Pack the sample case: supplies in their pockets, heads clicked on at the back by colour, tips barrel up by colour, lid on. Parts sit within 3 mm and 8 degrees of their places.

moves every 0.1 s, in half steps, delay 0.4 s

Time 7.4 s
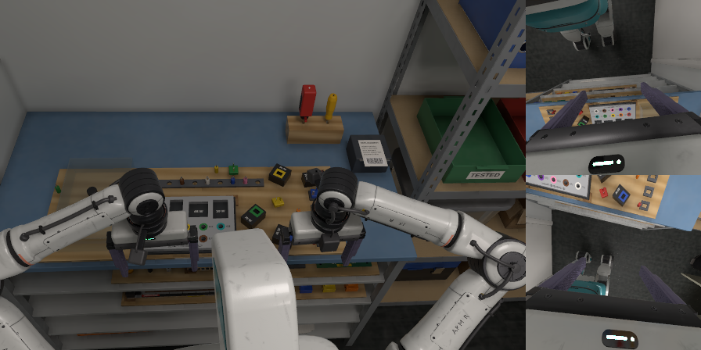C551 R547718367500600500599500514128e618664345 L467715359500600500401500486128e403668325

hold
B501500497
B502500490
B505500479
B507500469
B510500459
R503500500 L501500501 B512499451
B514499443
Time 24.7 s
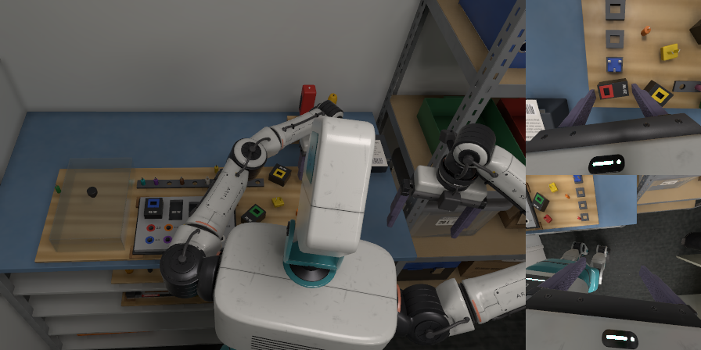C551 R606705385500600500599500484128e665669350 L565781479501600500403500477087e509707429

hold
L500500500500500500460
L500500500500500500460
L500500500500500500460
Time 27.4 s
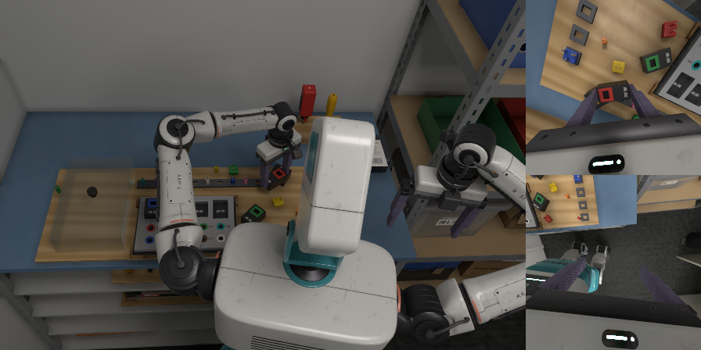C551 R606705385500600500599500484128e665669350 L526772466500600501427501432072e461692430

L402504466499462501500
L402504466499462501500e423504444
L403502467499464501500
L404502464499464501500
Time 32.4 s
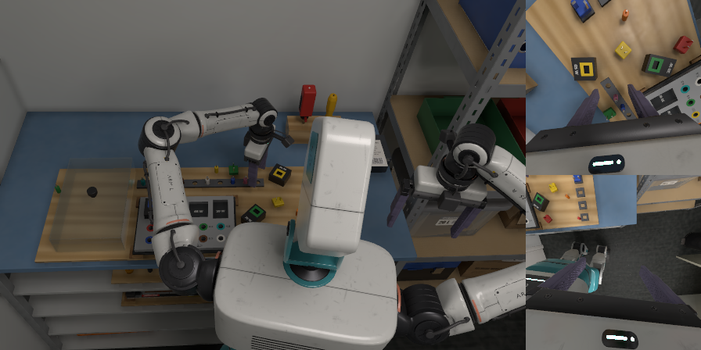C551 R606705385500600500599500484128e665669350 L521775473499600499463499407069e459692429

L514506512
L503506506
hold
hold
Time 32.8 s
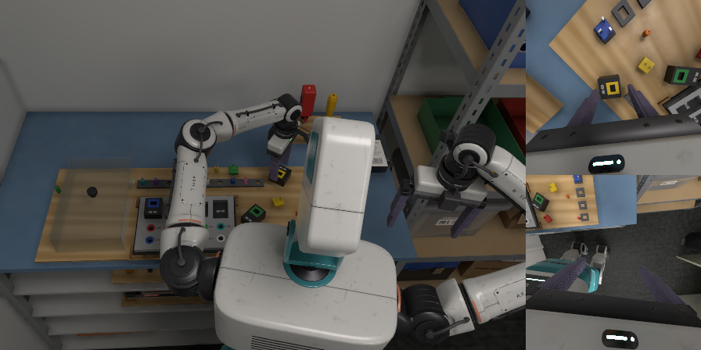C551 R607705385500600500599500484128e665669350 L537777481500600499453499412069e480697434

L500500500
hold
hold
L499510501
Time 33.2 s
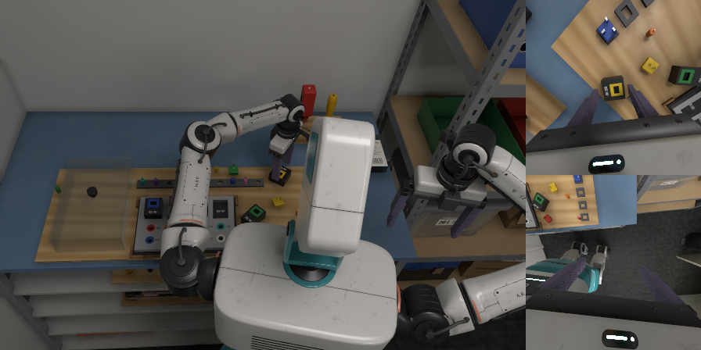C551 R606705385500600500599500484128e665669350 L537778481500600500453500412069e481698434

L497520500
L499526499
L500526500
L500520500
L500510500
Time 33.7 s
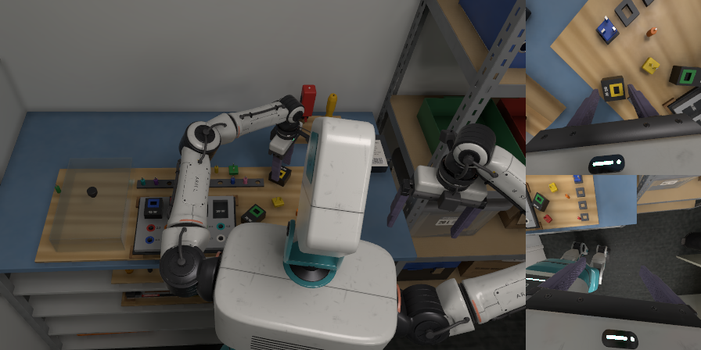C551 R606705385500600500599500484128e665669350 L537780481500600500453500412069e481699434

hold
hold
L500500500500500500460
L500500500500500500460
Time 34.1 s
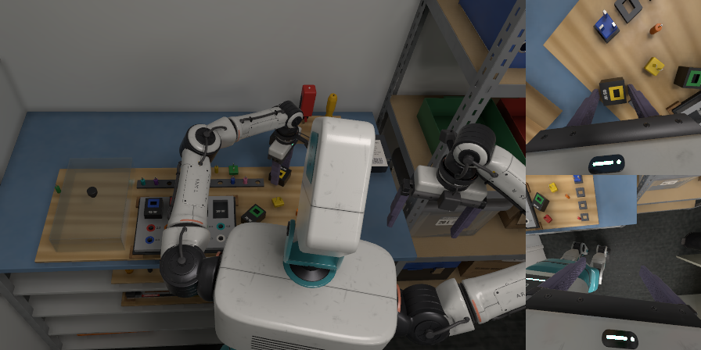C551 R606705385500600500599500484128e665669350 L537784481500600500453500412069e481701434

L500500500500500500460
L500500500500500500460
L500500500500500500490
L500500500500500500490
L500500500500500500490
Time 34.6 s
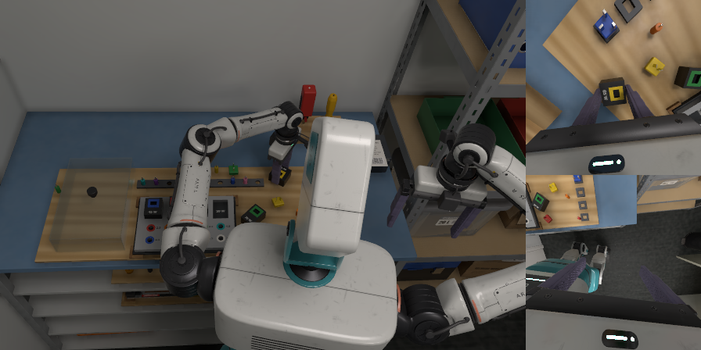C551 R606705385500600500599500484128e665669350 L537784481500600500453500412054e481701434

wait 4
L500492500
L499482499500502500500
L492474494500510500500
L481472488500524500500
L463470478500544500500
L447472470499560499500e432472489
L442474467499568499500
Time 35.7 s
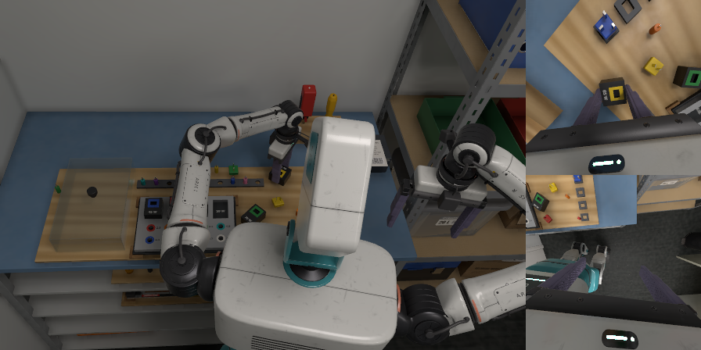C551 R606705385500600500599500484128e665669350 L537783481500600500452500412054e480701434

L440478463499570501500
L440484463499570501500
L442488464499570501500
L440494463499570501500e439496475
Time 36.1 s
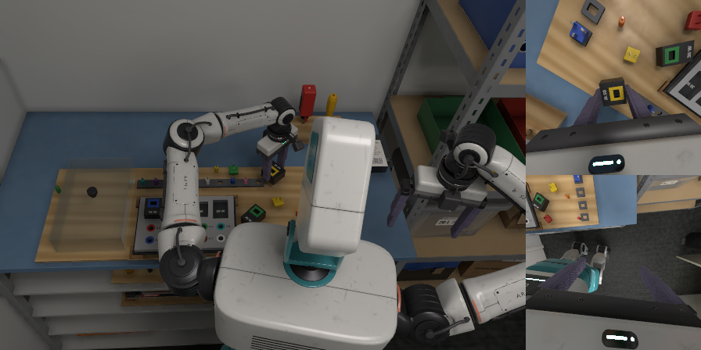C551 R606705385500600500599500484128e665669350 L530776477501600501427501431054e469696433

L440498463499570501500e439498472
L440500463499570501500e440504471
L440502465499570501500e440508468
L440504465499570501500e443508466
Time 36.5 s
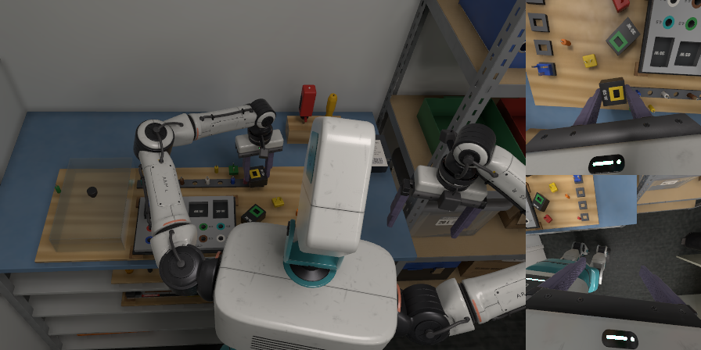C551 R606705385500600500599500484128e665669350 L516773469501600500402501479054e453694428

L442504464500570500500e442512461
L440504463500570500500e445512459
L440506463499572501500e449510457
L442506464500572503500e449512454
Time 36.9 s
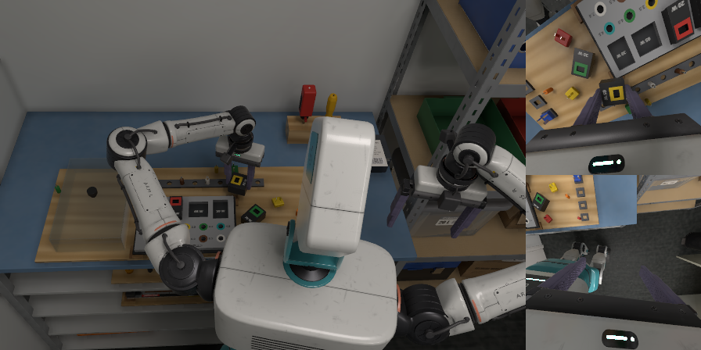C551 R606705385500600500599500484128e665669350 L503773460500600500406500533054e439695421

L442504464501570501500e451516450
L445504467500566500500e456514450
L451504471499558501500
L467504479499540501500
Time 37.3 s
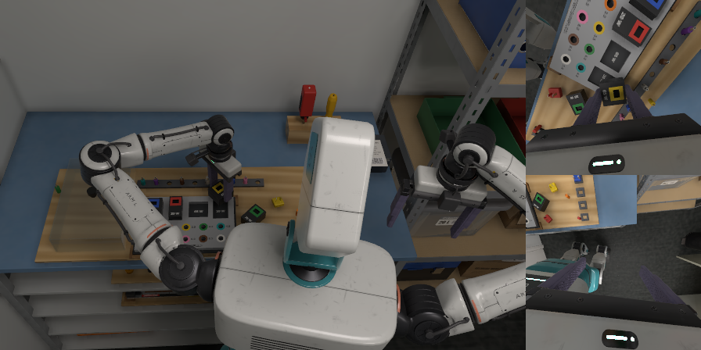C551 R606705385500600500599500484128e665670350 L490774452501600500437500577054e427697412

L481506488499524501500
L492504494
L499504499
L500504500500500500500
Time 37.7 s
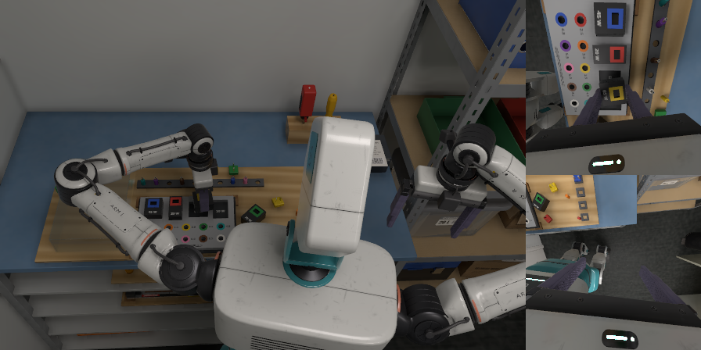C551 R606705385500600500599500484128e665669350 L478775445500600500482500598054e417701401

hold
hold
L500500500
hold
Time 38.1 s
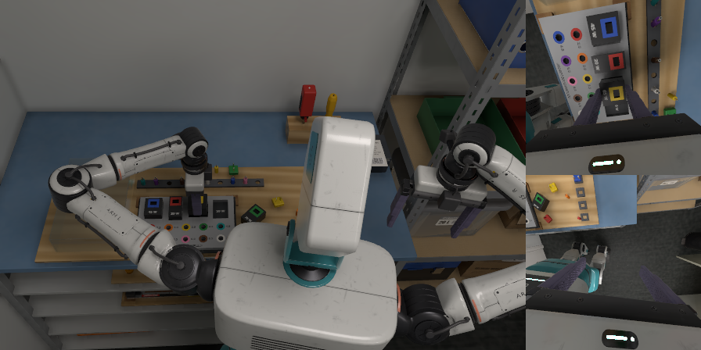C551 R606705385500600500599500484128e665669350 L475776443500600500492500600054e415702399

hold
L500502500
L500506500
L500512500
L500516500
L500516500
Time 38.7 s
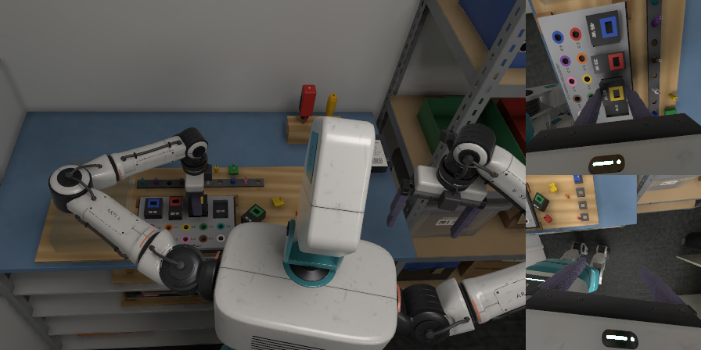C551 R606705385500600500599500484128e665669350 L475776443500600500492500600054e415702399

L500516500
L500512500
L500506500
hold
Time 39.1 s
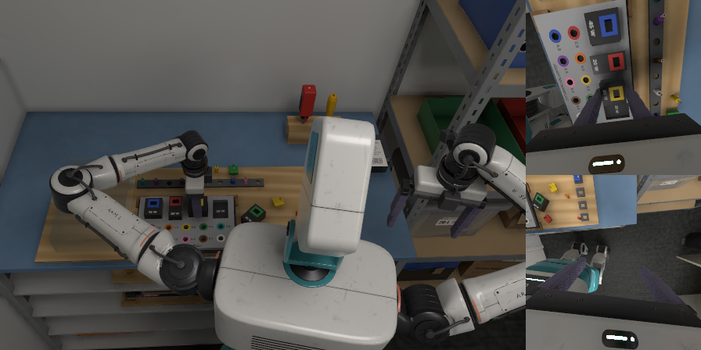C551 R606705385500600500599500484128e665669350 L475780443500600500492500600054e415703399

hold
L500502500500500500510
L500502500500500500509
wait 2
L503488500
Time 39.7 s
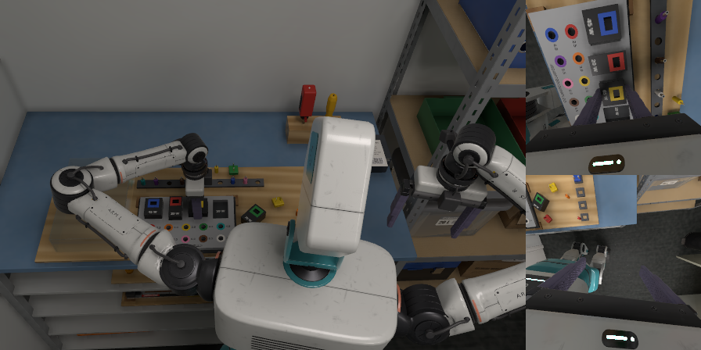C551 R606705385500600500599500484128e665669350 L475781443500600500492500600054e415703399

L504466499500502500500
L520458498500512500518
L548464496500526500500
L577478494500540500500e541474549
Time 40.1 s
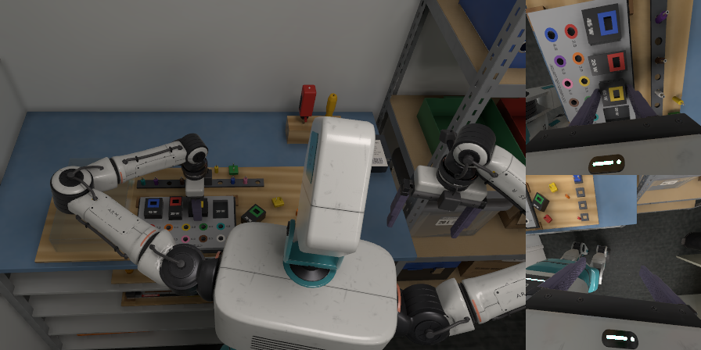C551 R606705385500600500599500484128e665669350 L475782443500600500492500600062e415703399

L598492493500552500500e561472566
L608502492500558500500
L608510490500560500500
L599512489500554500500
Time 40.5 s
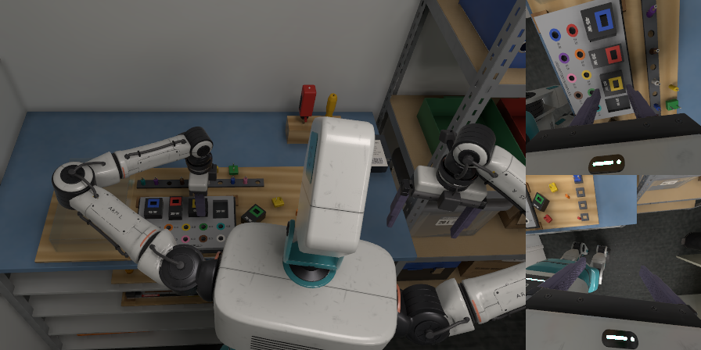C551 R606705385500600500599500484128e665669350 L481774443500600500502500600071e418701402

L582514491500544497500
L557514496500530497500e544498527
L528514498501514499500
L511512500501506499500
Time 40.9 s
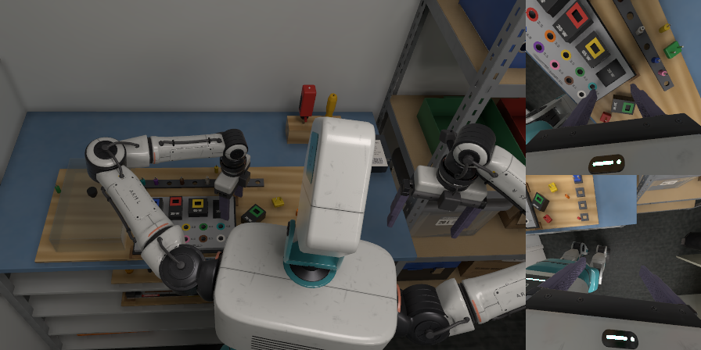C551 R607705385500600500599500484128e665669350 L503774441499600500544500590081e433696417

L503508500
hold
hold
L500510500
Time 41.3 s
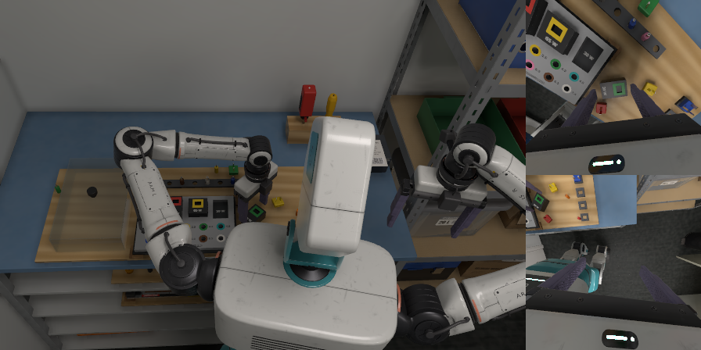C551 R607705385500600500599500484128e665669350 L516777440499600500564500577081e444696425

L500520500
L499526501
L499528501
L500520500
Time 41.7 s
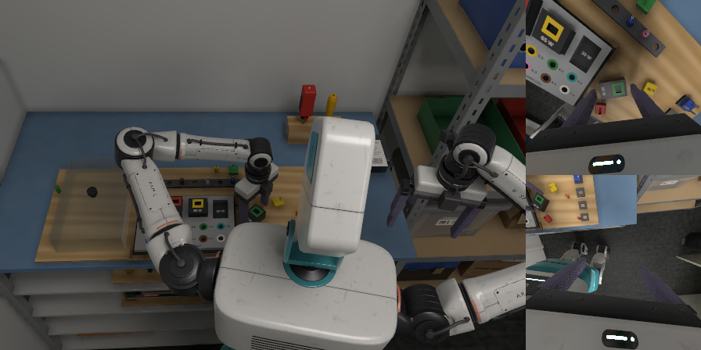C551 R606705385500600500599500484128e665669350 L517778440500600500565500576081e444697425

L500510500
hold
L500500500
L500500500500500500460
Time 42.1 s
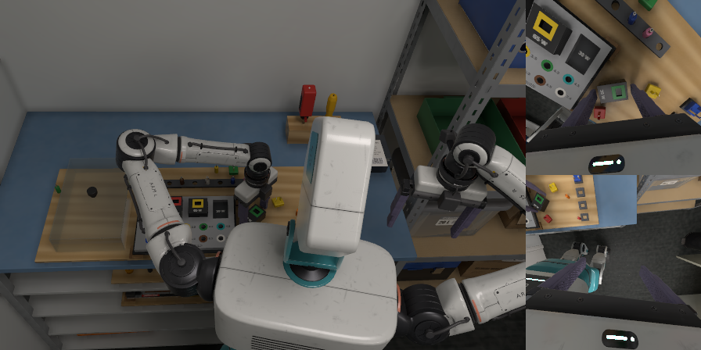C551 R606705385500600500599500484128e665669350 L517784440500600500565500576081e445700426

L500500500500500500460
L500500500500500500460
L500500500500500500460
L500500500500500500490
L500500500500500500490
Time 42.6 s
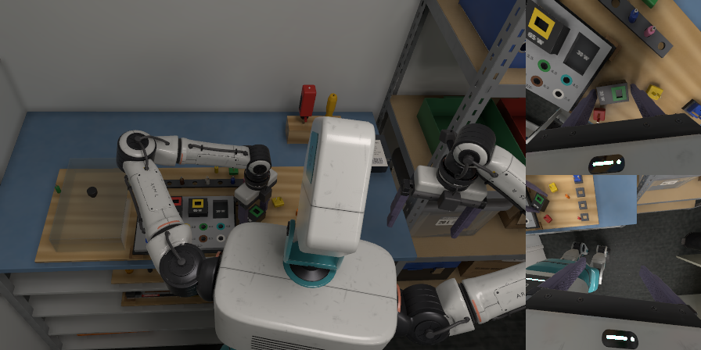C551 R606705385500600500599500484128e665669350 L517785440500600500565500576081e445700426

L500500500500500500490
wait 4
L497476500500498500500
L493454501500494500500
L477454505500478500500
L454466507499458501500
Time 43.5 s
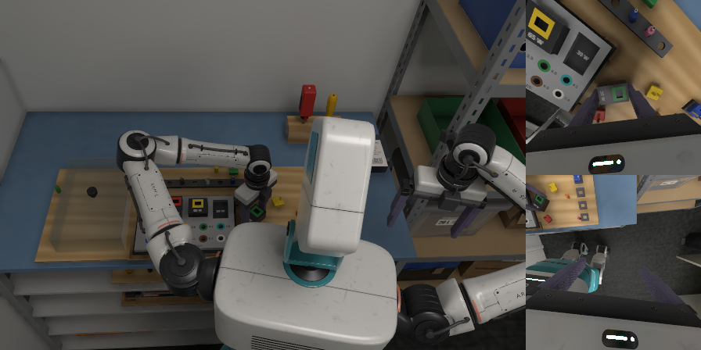C551 R606705385500600500599500484128e665669350 L517785440500600500565500576066e445700426

L435478512499442499500e450490464
L424490516500434500500e442498458
L426498514499434501500e450504462
L435502512499440501500e459504465
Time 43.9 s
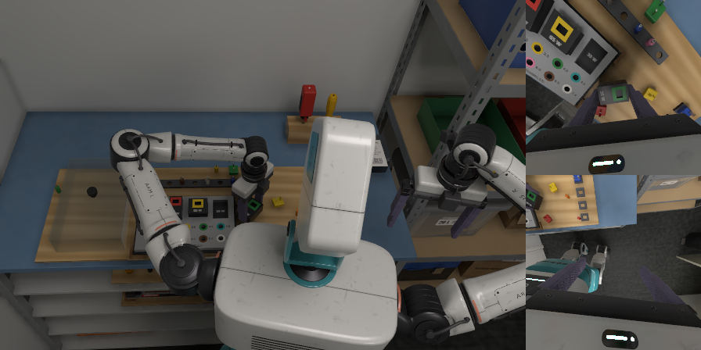C551 R607705385500600500599500484128e665669350 L511776441500600500551500586066e439697422

L453506508500458500500
L472508505501476501500
L489508502501490501500
L499506501
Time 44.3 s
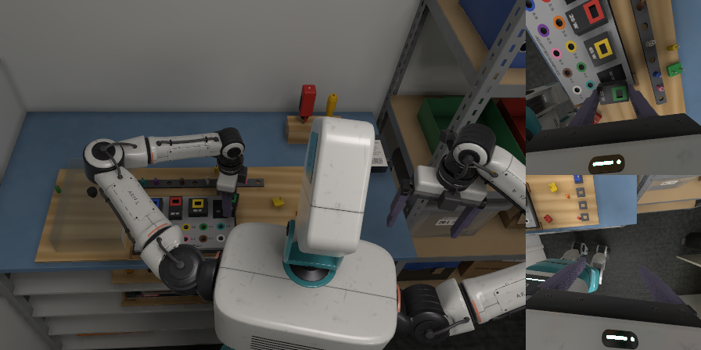C551 R606705385500600500599500484128e665669350 L495775444501600500504500600066e428697413

L500506500
L500504500
hold
hold
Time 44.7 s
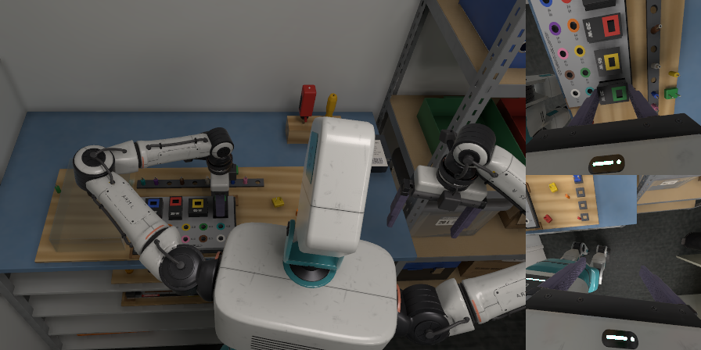C551 R606705385500600500599500484128e665669350 L492776444500600500492500600066e425698411

L501502499
L501506499
L500512500
L500514500
L500516500
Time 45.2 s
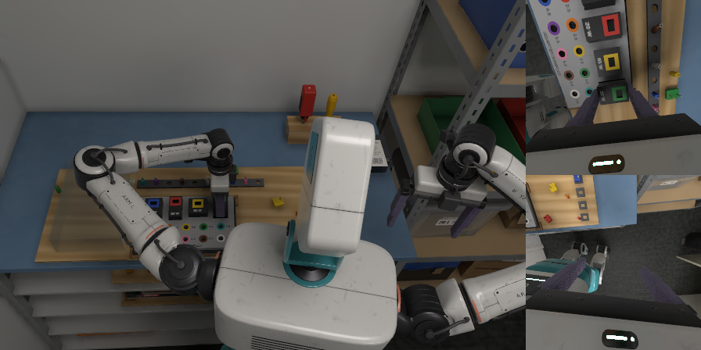C551 R606705385500600500599500484128e665669350 L492777445500600500492500600066e425699411

L500516500
L500512500
L500506500
hold
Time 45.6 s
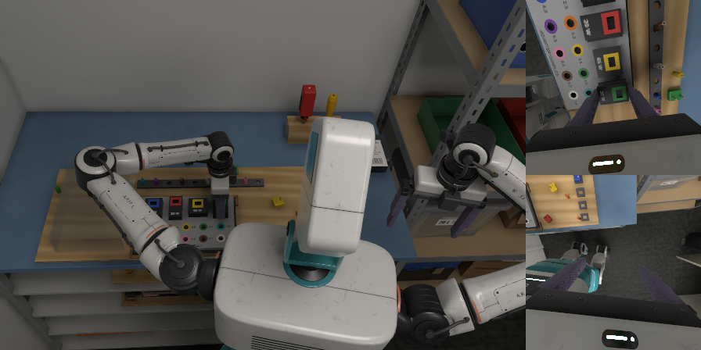C551 R606705385500600500599500484128e665669350 L492780444500600500493500600066e425699411

hold
L500504500500500500510
L500504500500500500509
hold
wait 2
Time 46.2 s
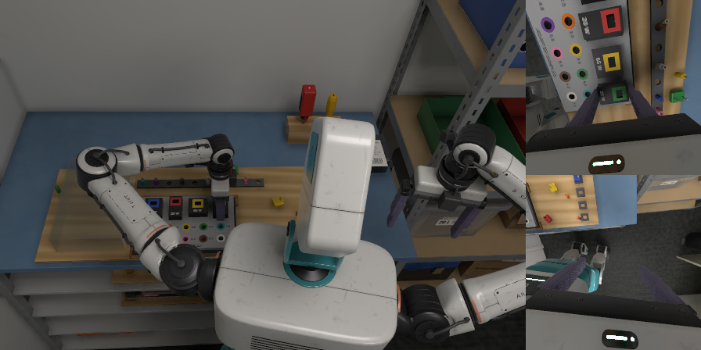C551 R606705385500600500599500484128e665669350 L492782444500600500493500600066e426700412

L499502501
L500488503
L503466503
L520454506
L546460511
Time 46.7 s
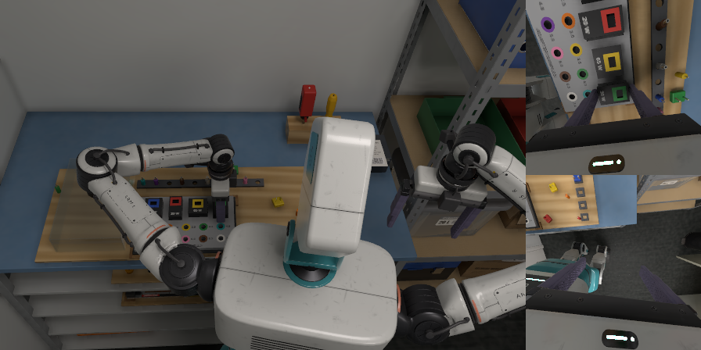C551 R606705385500600500599500484128e665669350 L492782444500600500493500600075e426700412

L573472519499500501470e559474546
L593482526e579476555
L602492528500500500500e589484554
L604498526e592494548
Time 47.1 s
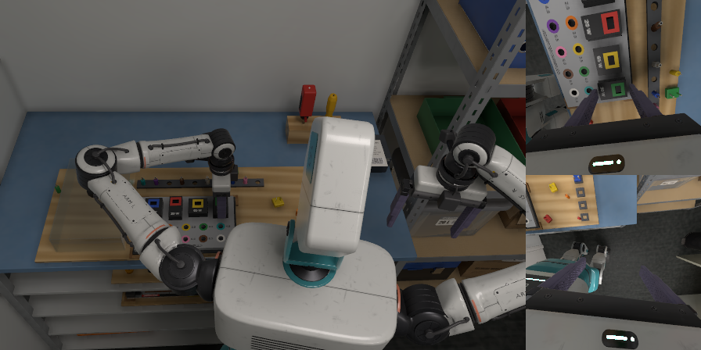C551 R606705385500600500599500484128e665669350 L494776445500600501493499600075e427698412

L602502528e593500541
L604506529e598502534
L604508529e600508527
L604508529e597512519
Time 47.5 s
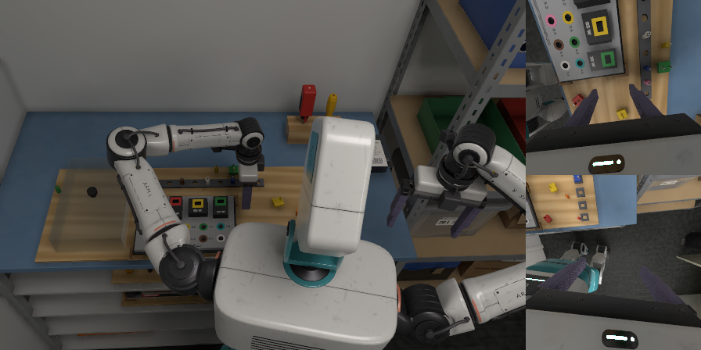C551 R606705385500600500599500484128e665669350 L516771451499600500493500600060e449694426

L602508528e599514512
L601510529e603518505
L594510527e595518496
L577510524e582516491
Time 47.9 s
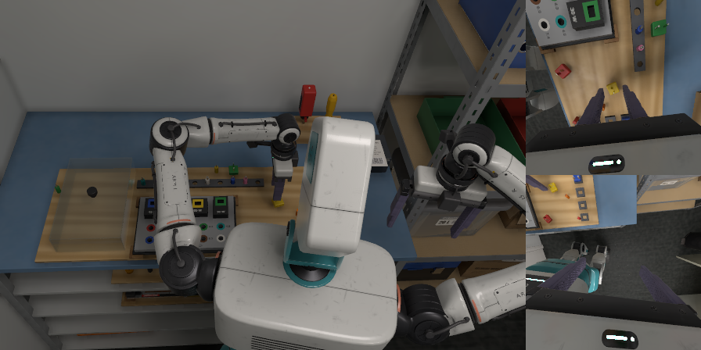C551 R606705385500600500599500484128e665669350 L536772456499600499492501600045e466694432

L552508517
L525508509
L508508506
hold
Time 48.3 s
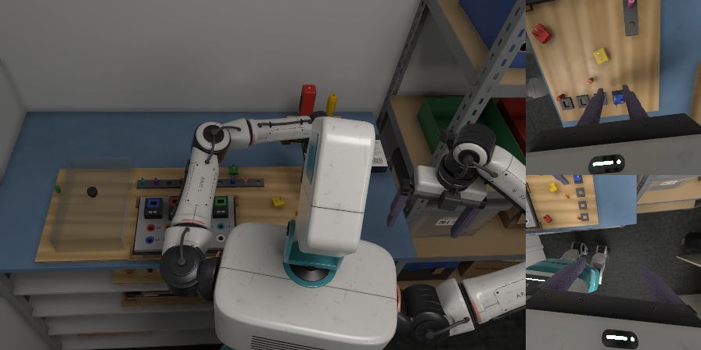C551 R607705385500600500599500484128e665669350 L558774462499600499492501600045e490698433

L499504501
hold
hold
hold
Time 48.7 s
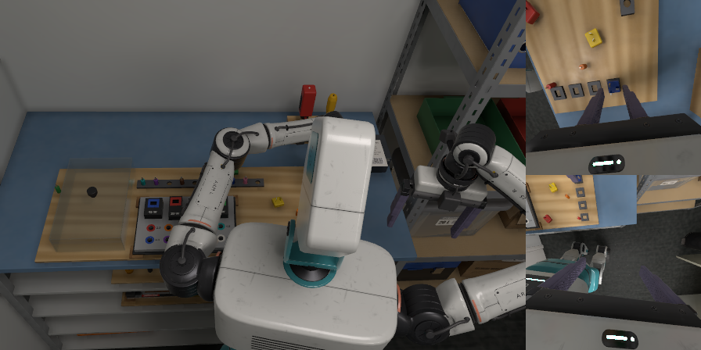C551 R606705385500600500599500484128e665669350 L565776465499600500492500600045e499701432

L501512501
L501526501
L500536500
L500536500
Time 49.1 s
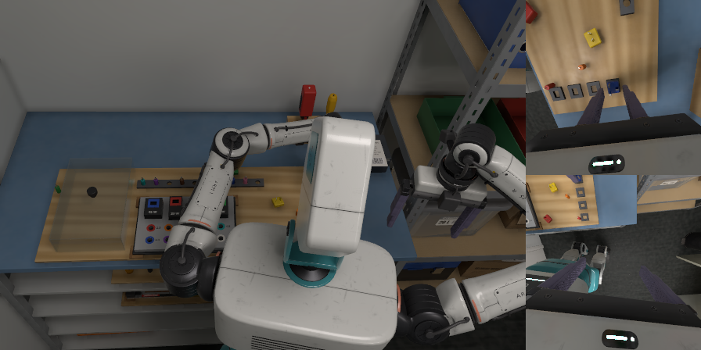C551 R606705385500600500599500484128e665669350 L565777465500600500492500600045e498701432

L500526500
L500512500
L500504500
hold
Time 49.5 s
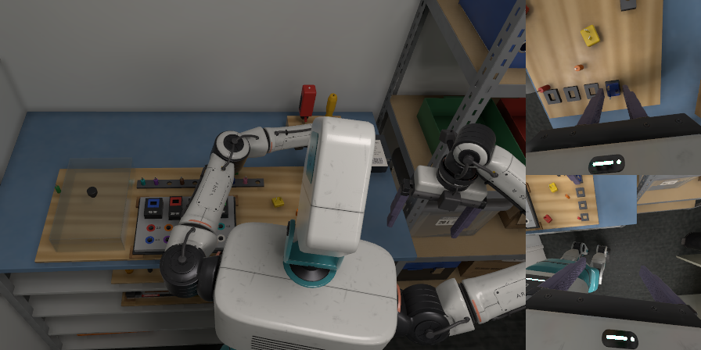C551 R606705385500600500599500484128e665669350 L565783465500600500492500600045e499704432

L500500500500500500460
L500500500500500500460
L500500500500500500460
hold
hold
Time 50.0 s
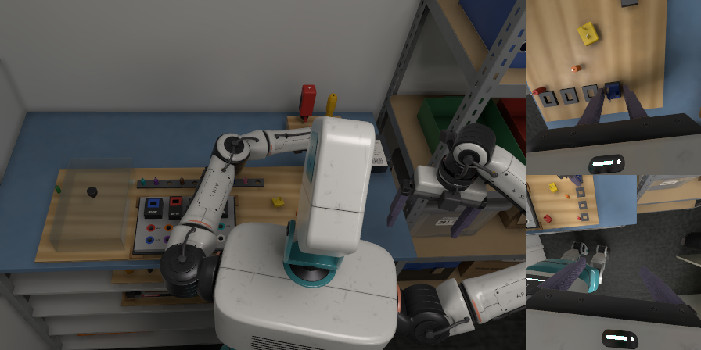C551 R606705385500600500599500484128e665669350 L565785465500600500492500600045e499706432

L500500500500500500471
hold
hold
L500490500
L497480500
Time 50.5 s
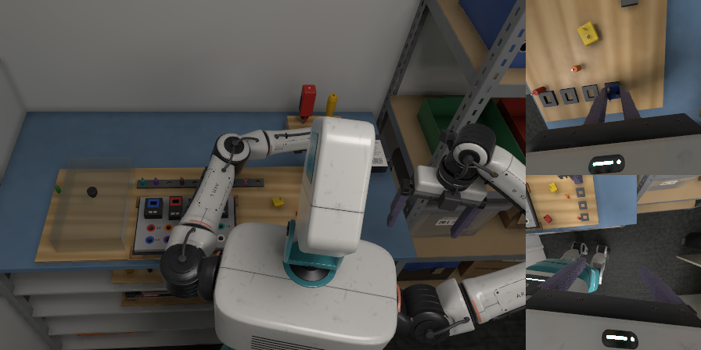C551 R606705385500600500599500484128e665669350 L565785465500600500492500600029e499706432

L483472497
L463468493e453472505
L432468489e425464507
L409470484e399466504
L397474484e391476498
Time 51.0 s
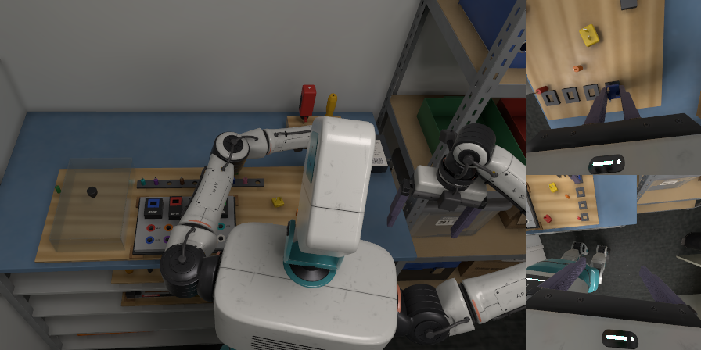C551 R607705385500600500599500484128e665669350 L565782465500600500492500600029e498705432

L393478482e393484491
L393484482e397488484
L393490482e398490475
L392494481e403494470
